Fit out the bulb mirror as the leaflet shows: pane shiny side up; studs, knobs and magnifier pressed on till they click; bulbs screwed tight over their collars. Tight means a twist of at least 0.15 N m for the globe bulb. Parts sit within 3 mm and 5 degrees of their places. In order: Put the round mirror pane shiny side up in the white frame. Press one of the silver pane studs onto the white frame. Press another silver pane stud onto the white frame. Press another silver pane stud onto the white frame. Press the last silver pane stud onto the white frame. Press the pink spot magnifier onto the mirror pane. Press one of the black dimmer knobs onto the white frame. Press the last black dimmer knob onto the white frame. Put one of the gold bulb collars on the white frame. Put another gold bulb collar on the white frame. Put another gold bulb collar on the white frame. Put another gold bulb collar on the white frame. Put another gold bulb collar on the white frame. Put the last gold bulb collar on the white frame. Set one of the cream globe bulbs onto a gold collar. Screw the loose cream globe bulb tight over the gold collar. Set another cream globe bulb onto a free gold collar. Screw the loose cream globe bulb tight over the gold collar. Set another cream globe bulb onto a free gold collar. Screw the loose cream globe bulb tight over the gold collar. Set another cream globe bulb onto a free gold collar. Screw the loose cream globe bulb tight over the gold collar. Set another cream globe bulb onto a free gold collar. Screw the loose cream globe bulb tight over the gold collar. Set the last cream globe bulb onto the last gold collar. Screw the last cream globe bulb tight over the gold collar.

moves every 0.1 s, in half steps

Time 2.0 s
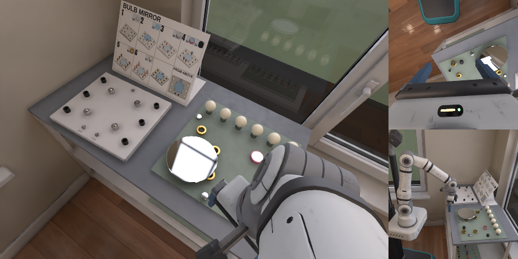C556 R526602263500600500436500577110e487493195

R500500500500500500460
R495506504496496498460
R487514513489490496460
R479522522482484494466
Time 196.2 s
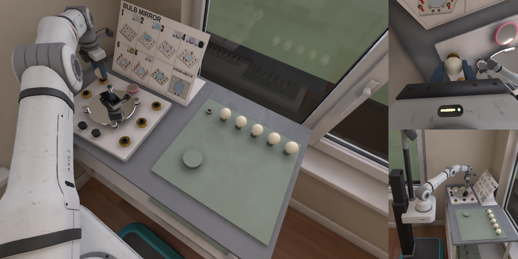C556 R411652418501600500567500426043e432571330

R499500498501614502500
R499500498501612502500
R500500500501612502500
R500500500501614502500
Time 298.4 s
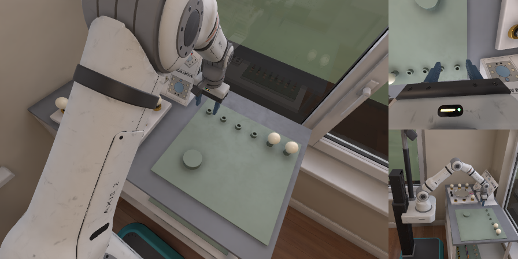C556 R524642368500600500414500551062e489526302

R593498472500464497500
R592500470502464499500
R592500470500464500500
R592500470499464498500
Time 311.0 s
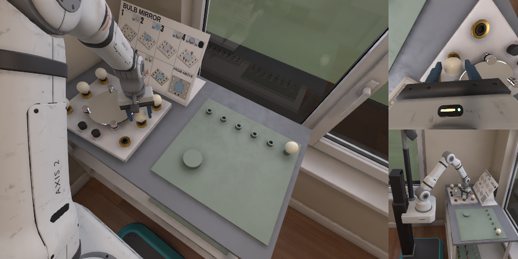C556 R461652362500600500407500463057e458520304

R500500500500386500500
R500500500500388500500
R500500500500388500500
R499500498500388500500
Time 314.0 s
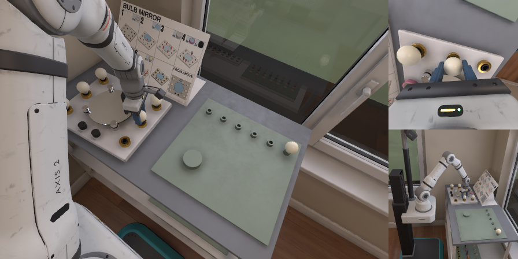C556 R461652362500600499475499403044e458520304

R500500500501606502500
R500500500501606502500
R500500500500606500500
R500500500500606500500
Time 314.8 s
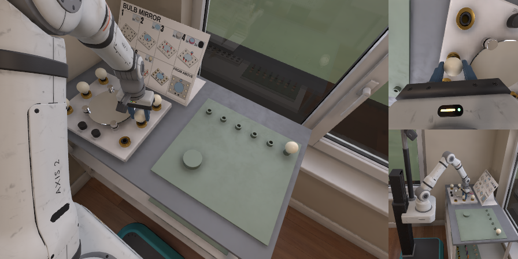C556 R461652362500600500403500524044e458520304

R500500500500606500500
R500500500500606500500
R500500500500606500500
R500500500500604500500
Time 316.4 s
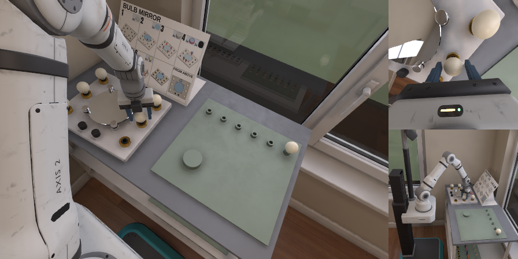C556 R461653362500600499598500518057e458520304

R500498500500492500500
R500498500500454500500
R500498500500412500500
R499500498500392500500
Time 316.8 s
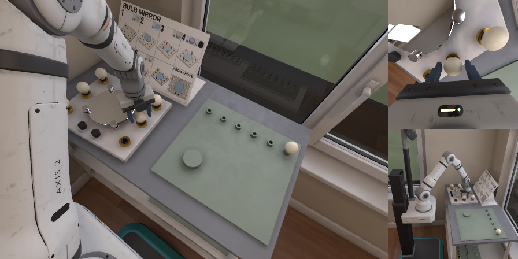C556 R461653362500600499582500558057e458520304

R499500498500388500500
R500500500500386500500
R500500500500386500500
R502500499500388500500
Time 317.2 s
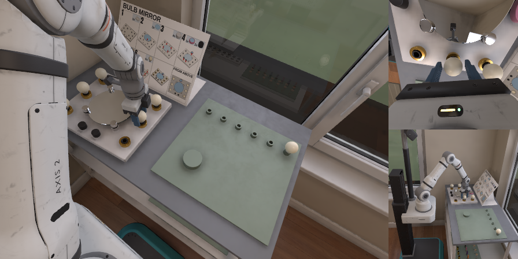C556 R461653362500600500523500597057e458520304

R502500499500388500500
R500498500500388500500
R500498500500388500500
R500500500500388500500
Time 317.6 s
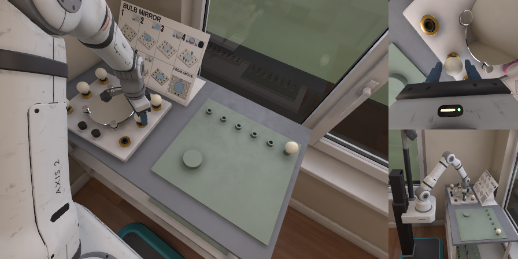C556 R461653362500600500436500576057e458520304

R500500500500388500500
R500500500500388500500
R500500500500388500500
R500500500500386500500
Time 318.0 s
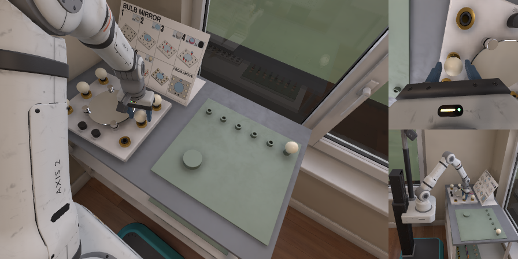C556 R461653362499600500400500504057e459520304

R500500500500386497500
R500500500502388499500
R499498498500388500500
R500498500499388498500
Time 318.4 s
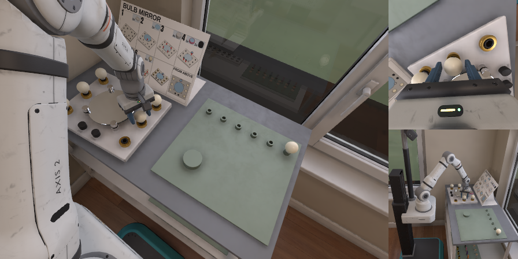C556 R461653362500600500429500429057e459520304

R500500500499388498500
R500500500500388500500
R500500500500388500500
R500500500500388500500
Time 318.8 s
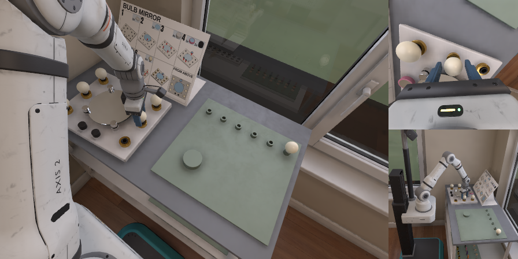C556 R461653362500600500504500400057e458520304

R499500498500386500500
R500500500500388500500
R500498500500388500500
R500500500500388500500
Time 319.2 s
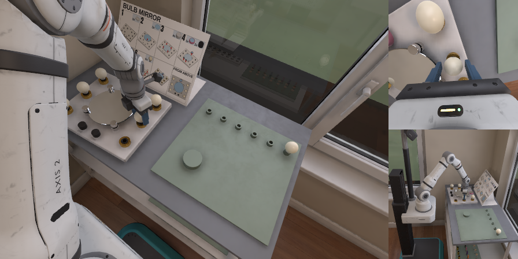C556 R461653362500600499577500436057e458520304

R500500500500394500460
R500500500500430500460
R500500500500470500460
R500500500500492500500
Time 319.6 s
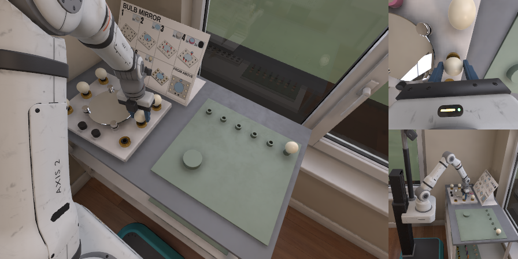C556 R461653362500600499596500473045e458520304

R502498499500498500460
R500498500500500500490
R500498500500500500490
R500498500502500499490
hold
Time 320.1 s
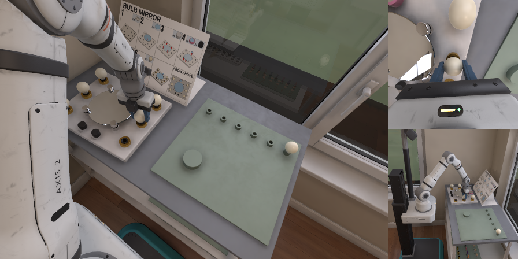C556 R461653362500600500597500474043e458520304

hold
R500498500500500500500
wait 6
R500498500500546500500
R500498500500592500500
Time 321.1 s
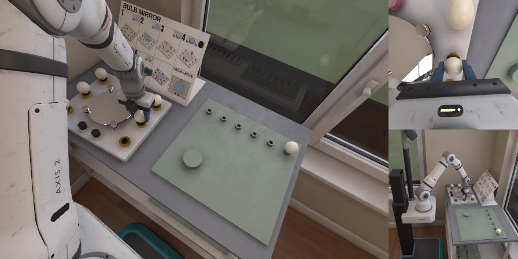C556 R461653362500600500593500462043e458520304

R500498500500612500500
R500498500500612500500
R500498500501614502500
R500498500501614502500
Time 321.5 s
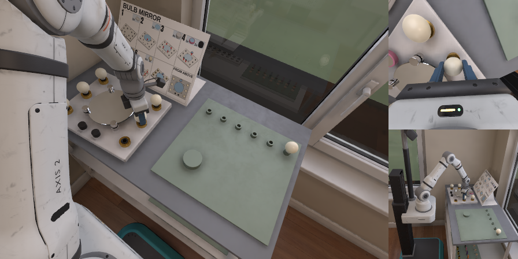C556 R461653362500600500535500406043e458520304

R500498500501614502500
R500498500501612502500
R500498500500612500500
R500498500500614500500
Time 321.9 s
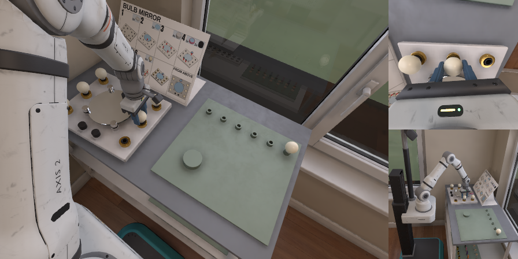C556 R461653362500600499454499411043e459520305

R500498500502614499500
R500498500500614500500
R500498500500612500500
R500498500502612499500
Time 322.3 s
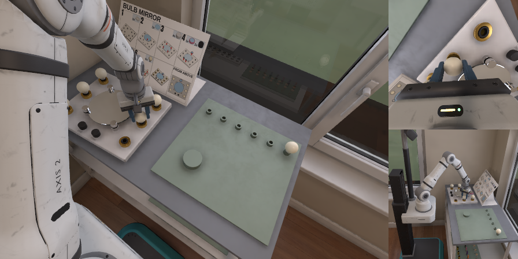C556 R461653362500600499403500474043e458520305

R500498500502614499500
R500498500500614500500
R500498500500612500500
R500500500500612500500
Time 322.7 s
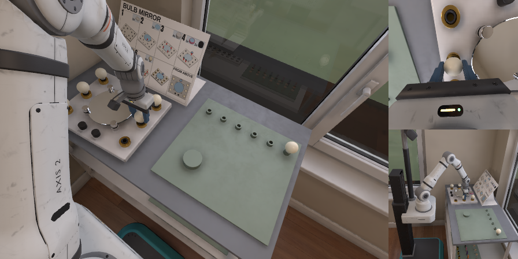C556 R461653362500600499416500554043e458520305

R500500500502614499500
R500500500502614499500
R500500500501614502500
R500500500501612502500
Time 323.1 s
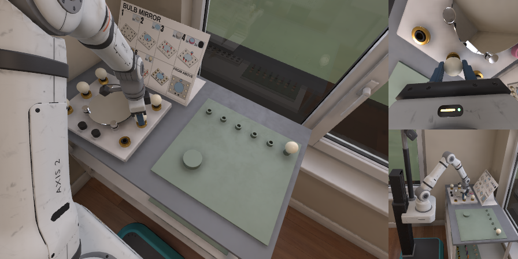C556 R461653362500600500484500599043e458520305

R500500500500612500500
R500500500500614500500
R500500500501614502500
R500500500501616502500
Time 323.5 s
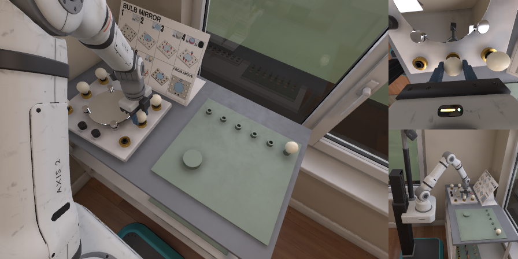C556 R461653362500600499560501580045e459521305

R500500500502618499500
R500500500502608499500
R500500500500572500500
hold
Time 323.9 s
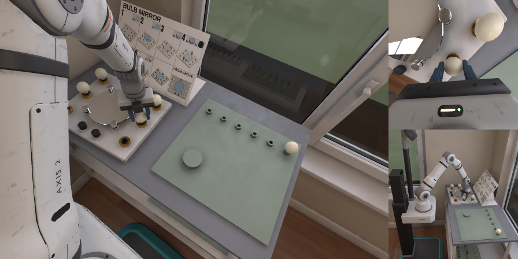C556 R461653362500600500597501522044e459520305

hold
hold
R500500500500504500514
hold
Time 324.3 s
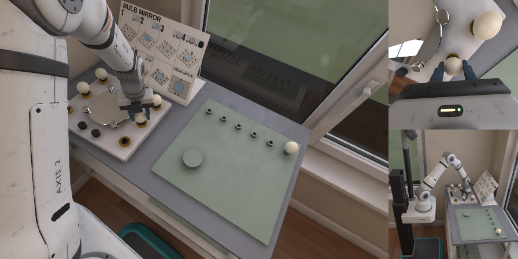C556 R461653362500600500598500520049e459520305

hold
hold
R500500500500476500500
R500498500500432500500
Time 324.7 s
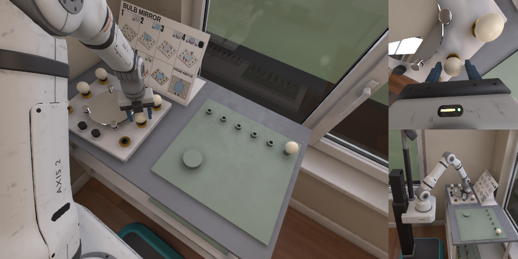C556 R461653362500600500595500532058e459520305

R500496500502400499500
R500494500502388499500
R500480497499406498500
R502456499499438498500
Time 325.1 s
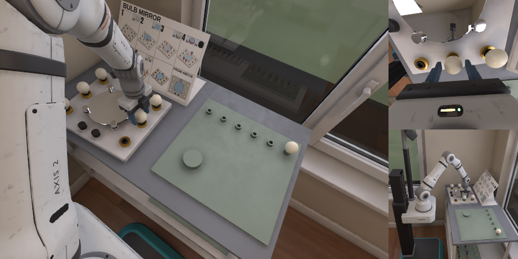C556 R461650362500600500551500586058e458519304

R517442496500460500500
R547450491500466500500
R575470489500466500503
R587488487500464500500
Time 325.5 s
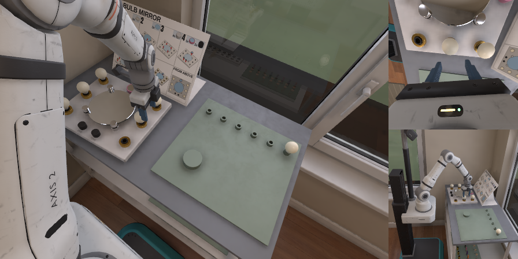C556 R472641360500600500526500596058e463514297

R590496484500464500500
R590500484500464500500
R591500486499464498500
R591500486499462498500
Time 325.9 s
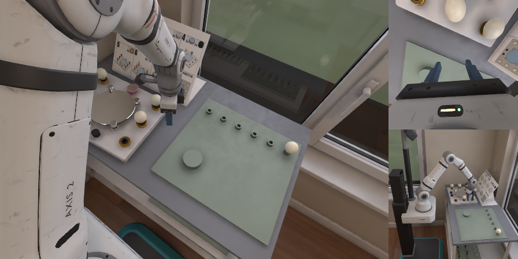C556 R491641357500600500500500600061e472514295

R591500486499462498500
R591500486500464500500
R591500486500464500500
R590500484499464498500
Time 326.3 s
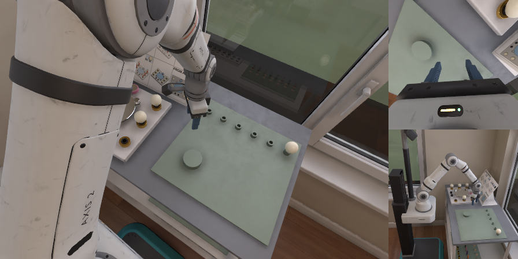C556 R511642354499600500473500596061e482516294

R590500484500462497500
R590500484502462499500
R591498486500464500500
R590500484499464498500
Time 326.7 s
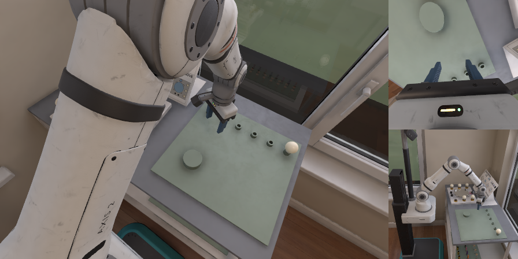C556 R527641351499600500451499587061e492519293

R590500484499464498500
R590498484499464498500
R591498486500464500500
R590500484500462500500
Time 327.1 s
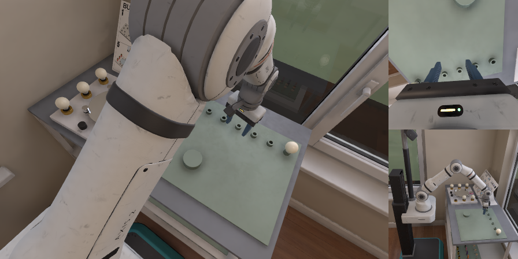C556 R549641348499600500427499568061e502523292

R590500484500462497500
R590500484500464497500
R591498486500464500500
R591500486500464500500
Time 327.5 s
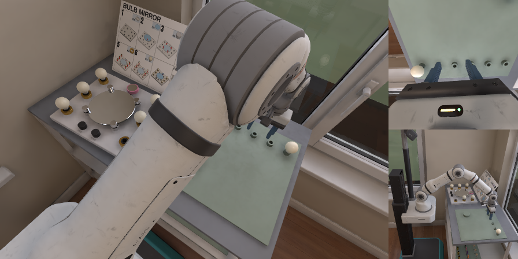C556 R569641345499600500411499545061e512530290

R590500484499464498500
R590500484499464498500
R590500484500464500500
R590502484502464499500
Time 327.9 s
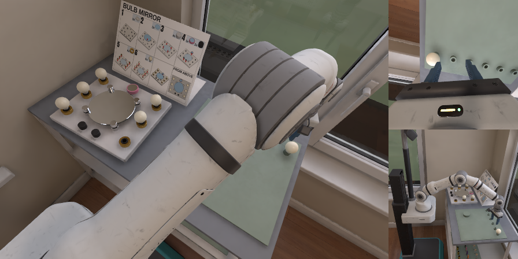C556 R588642342499600500402499520061e522540289

R584510487502464499500
R577526487499464498500
R557540491499468498500
R530544496502476499500
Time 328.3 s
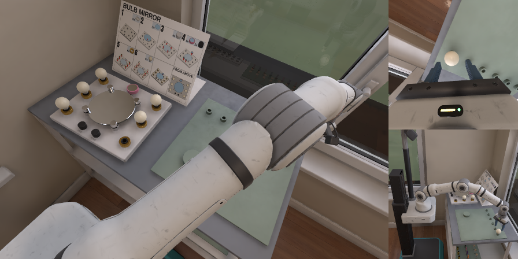C556 R602648339499600499400499495061e531554289

R510532500502486499500
R500518500
hold
R500502500
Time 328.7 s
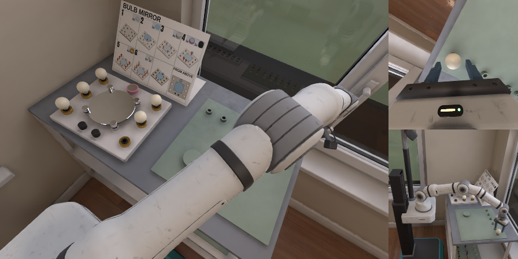C556 R602652339500600500400500491061e532557289

R500500500
hold
hold
R500498500500498500500
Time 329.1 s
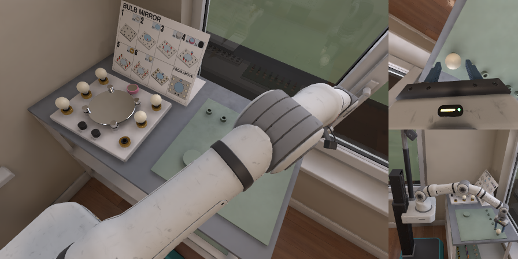C556 R602652339500600500400500491061e532557289

hold
R500500500500500500500
hold
R500508500
R500520500
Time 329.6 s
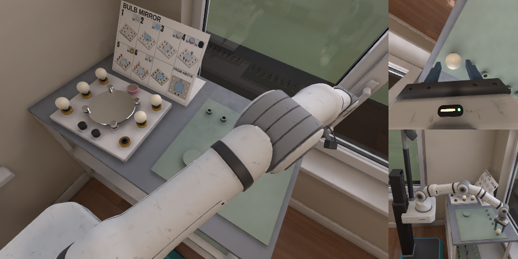C556 R603652339500600500400500491061e532557289

R500528500
R501528502
R500520500
hold
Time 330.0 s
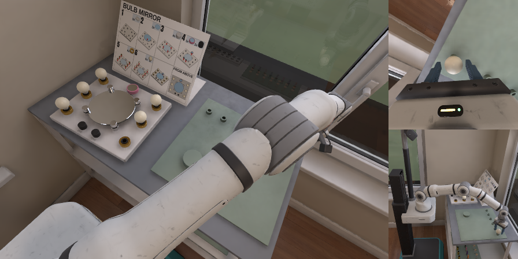C556 R603658340500600500400500491061e533561290

hold
hold
R500500500500500500460
R500500500500500500460
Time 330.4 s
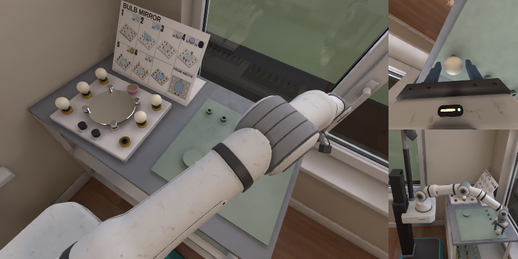C556 R603658339500600500400500491060e533560290

R500498500500500500460
R500498500500500500460
R500500500500500500460
R500500500500500500490
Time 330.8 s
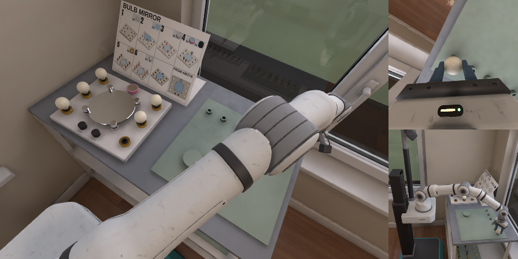C556 R603658340500600500400500491043e533561290

R497482500500494500490
R496452498500482500490
R479430499500472500500
R453426499500466500500
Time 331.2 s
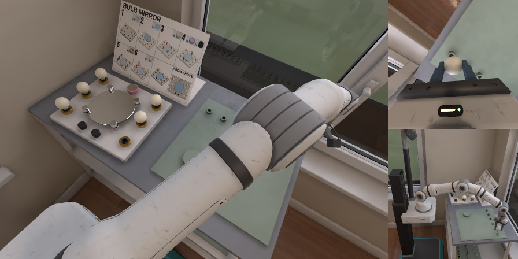C556 R600648339500600500403500476043e531554289

R427442502500462500500
R409466501500460500500
R399488501500460500500
R398496500498462501500
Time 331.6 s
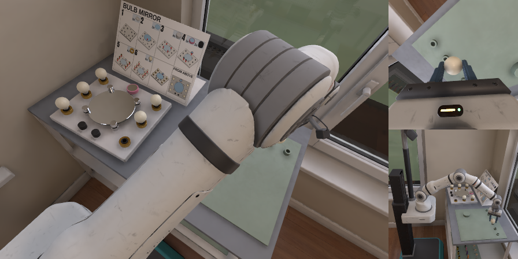C556 R580642340500600500414501449043e520536288

R396498498498462501500
R396500501500462500500
R396500501500462500500
R396500501498462501500
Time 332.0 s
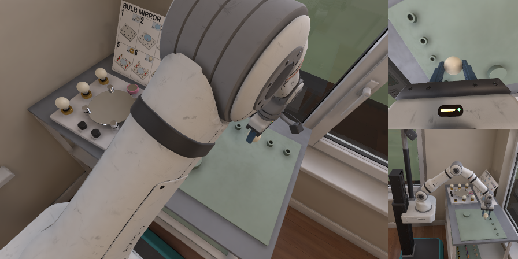C556 R558641340501600500431500427043e508525287

R398500500498462501500
R398498500501460502500
R396498501501460502500
R396500501498462501500
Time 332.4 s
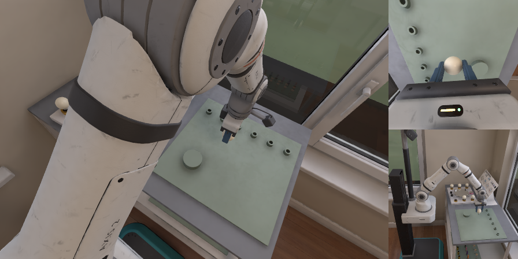C556 R536641340500600500455500411043e497517287

R396502501498462501500
R398500500500462500500
R398498500501462502500
R396500501501462502500
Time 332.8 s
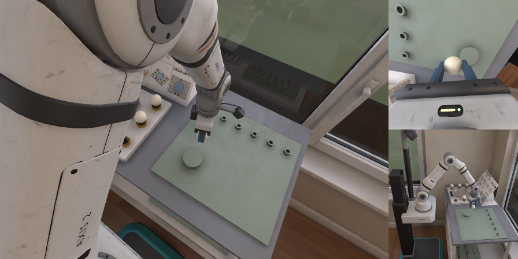C556 R514641340500600500482500402043e486512287

R396500501498462501500
R396500501498462501500
R395500500500462500500
R398500500501462502500
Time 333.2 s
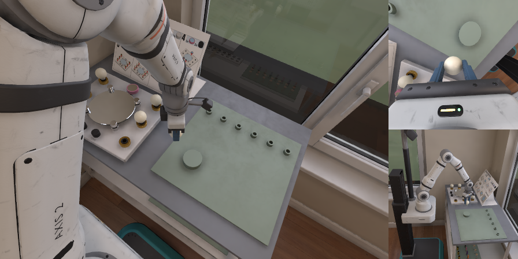C556 R492641340501600500511500401043e475508286

R398498500500460503500
R398500500498460501500
R396500501500462500500
R395500500501462502500
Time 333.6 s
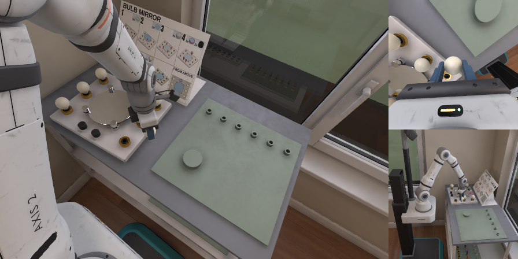C556 R470641340501600500539499408043e464506286

R398500500501462502500
R403504500498464501500
R419512501498468501500
R446522502501476502500
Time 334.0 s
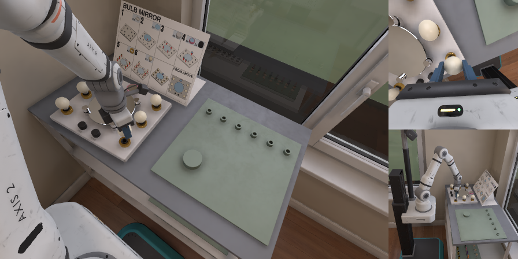C556 R451643340501600500561499420043e454507287

R473524501501486502500
R490516500
R497506500500498500500
hold
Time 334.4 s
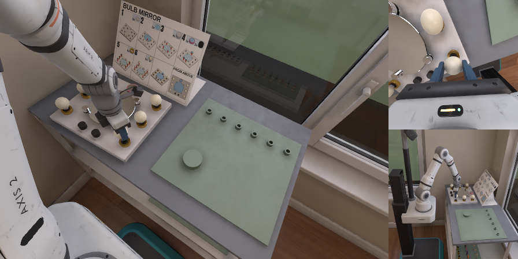C556 R449646340500600500564500423043e452508290

hold
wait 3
R500510500
R499518498
R499520498
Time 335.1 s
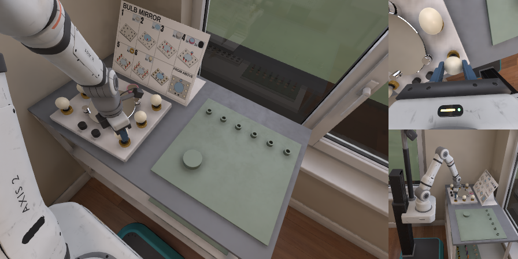C556 R449648340500600500564500423043e452509291

R500516500
R500516500
R500514500500508500500
R500512500500544500500
